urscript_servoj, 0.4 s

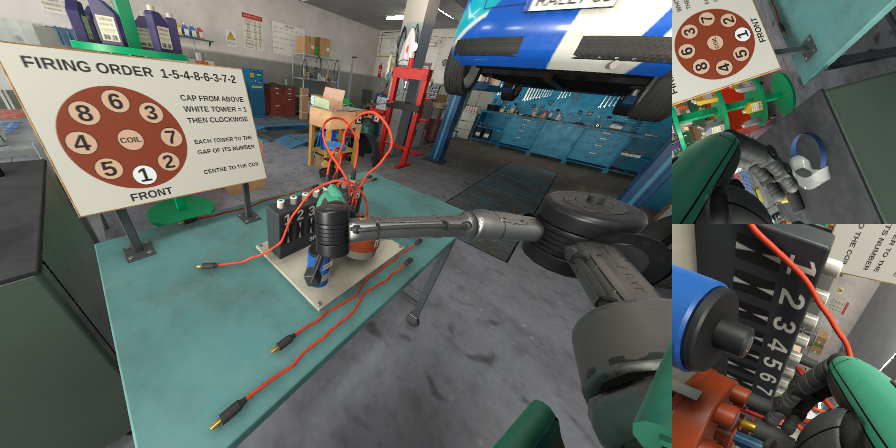R joints 109 63 -103 126 16 -95 23, 556 -332 967, 26 -89 -37, 96 27 1, 8, tips 16 33 124, 24 55 125, 6 57 125, -10 43 56, -22 42 51. L joints 102 76 -46 122 72 -99 -26, 470 368 1145, 35 68 -64, -75 61 25, 24, tips 15 -27 124, 24 -66 125, 7 -66 125, -10 -40 66, -21 -39 60. Torso joints 174. Base. Head -30 22. Camera 178 -46 1237, 70 -46 -54, -49 -87 11
servoj([1.8952, 1.0931, -1.7893, 2.1907, 0.2767, -1.6619, 0.4091]) # right
rq_move(233) # right
set_thumb([0.016, 0.033, 0.124]) # right
set_index([0.024, 0.055, 0.125]) # right
set_middle([0.006, 0.057, 0.125]) # right
set_ring([-0.010, 0.043, 0.056]) # right
set_little([-0.022, 0.042, 0.051]) # right
servoj([1.7751, 1.3326, -0.7966, 2.1316, 1.2524, -1.7324, -0.4507]) # left
rq_move(191) # left
set_thumb([0.015, -0.027, 0.124]) # left
set_index([0.024, -0.066, 0.125]) # left
set_middle([0.007, -0.066, 0.125]) # left
set_ring([-0.010, -0.040, 0.066]) # left
set_little([-0.021, -0.039, 0.060]) # left
set_torso([0.174])
set_base([0.000, 0.000, 0.0000])
set_head([-0.5211, 0.3842])

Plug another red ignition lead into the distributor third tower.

servoj([1.8816, 1.0929, -1.7936, 2.1866, 0.2675, -1.6557, 0.4198]) # right
rq_move(255) # right
set_thumb([0.019, 0.050, 0.119]) # right
set_index([0.022, 0.046, 0.121]) # right
set_middle([0.005, 0.049, 0.121]) # right
set_ring([-0.011, 0.044, 0.055]) # right
set_little([-0.021, 0.041, 0.052]) # right
rq_move(192) # left
set_base([0.000, 0.000, -0.0001])
set_head([-0.5183, 0.3842])
